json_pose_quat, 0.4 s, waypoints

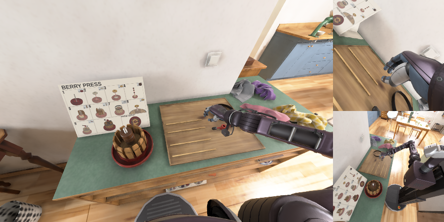R 445 -295 942, 35 9 -93, 89 28 36, 15, tips 13 25 104, 20 53 106, 5 53 105, -8 34 55, -18 33 50. Base. Camera 128 -18 1383, 67 -13 -73, -19 -98 0
{"arm": {"position": [0.445, -0.295, 0.942], "rotation": [0.119, 0.582, 0.792, 0.142], "gripper": 0.015, "thumb": [0.013, 0.025, 0.104], "index": [0.020, 0.053, 0.106], "middle": [0.005, 0.053, 0.105], "ring": [-0.008, 0.034, 0.055], "little": [-0.018, 0.033, 0.050]}, "base": [0.000, 0.000, 0.000]}

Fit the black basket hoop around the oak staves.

{"arm": {"position": [0.482, -0.377, 0.902], "rotation": [0.189, 0.779, 0.583, 0.133], "gripper": 0.016}}
